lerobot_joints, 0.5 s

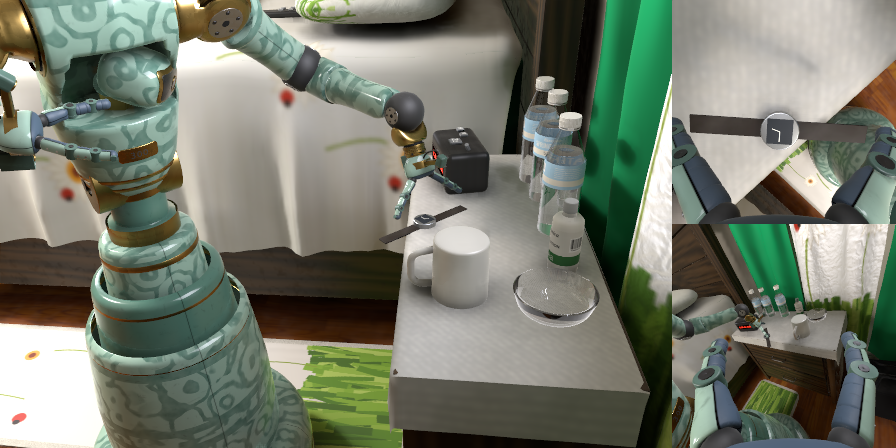R joints 20 21 13 137 97 -84 77, 325 -86 337, 24 96 -15, 93 -27 -24, 83, tips 0 -50 96, 0 49 97. L joints -29 45 28 107 55 -62 81, 276 413 40, 38 -1 -92, -4 -100 -1, 83, tips 0 69 83, 0 -71 82. Torso joints 258. Camera 924 -207 526, -73 48 -49, 58 81 -7
{"right_j1.pos": 20.0, "right_j2.pos": 20.7, "right_j3.pos": 13.1, "right_j4.pos": 137.0, "right_j5.pos": 96.9, "right_j6.pos": -84.3, "right_j7.pos": 76.7, "right_grip.pos": 100, "right_thumb_x.pos": 0.0, "right_thumb_y.pos": -49.5, "right_thumb_z.pos": 96.4, "right_index_x.pos": 0.0, "right_index_y.pos": 49.0, "right_index_z.pos": 96.9, "left_j1.pos": -29.0, "left_j2.pos": 44.9, "left_j3.pos": 27.5, "left_j4.pos": 107.3, "left_j5.pos": 54.5, "left_j6.pos": -61.9, "left_j7.pos": 81.1, "left_grip.pos": 100, "left_thumb_x.pos": 0.0, "left_thumb_y.pos": 69.4, "left_thumb_z.pos": 82.6, "left_index_x.pos": 0.0, "left_index_y.pos": -71.4, "left_index_z.pos": 81.5, "t1.pos": 257.9}

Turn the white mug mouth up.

{"right_j1.pos": 20.0, "right_j2.pos": 20.7, "right_j3.pos": 13.0, "right_j4.pos": 137.0, "right_j5.pos": 96.9, "right_j6.pos": -84.3, "right_j7.pos": 76.7, "right_grip.pos": 100, "right_thumb_x.pos": 0.0, "right_thumb_y.pos": -49.5, "right_thumb_z.pos": 96.5, "right_index_x.pos": 0.0, "right_index_y.pos": 49.0, "right_index_z.pos": 96.9, "left_j1.pos": -20.4, "left_j2.pos": 47.1, "left_j3.pos": 21.3, "left_j4.pos": 115.8, "left_j5.pos": 47.8, "left_j6.pos": -71.4, "left_j7.pos": 96.9, "left_grip.pos": 100, "left_thumb_x.pos": 0.0, "left_thumb_y.pos": 64.1, "left_thumb_z.pos": 87.2, "left_index_x.pos": 0.0, "left_index_y.pos": -64.5, "left_index_z.pos": 87.3, "t1.pos": 257.8}
